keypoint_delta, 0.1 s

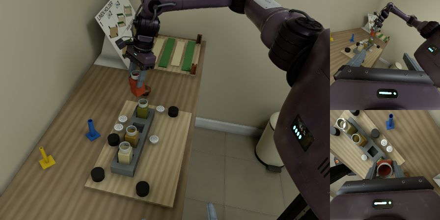R -69 587 748, -18 97 -16, -64 1 77, 44. L 49 436 181, 2 16 99, 90 -44 6, 110. Camera 805, 5 70 71, 100 -7 0

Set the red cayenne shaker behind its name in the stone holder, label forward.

R496507461513498504508499468 L500500500501500500501500500
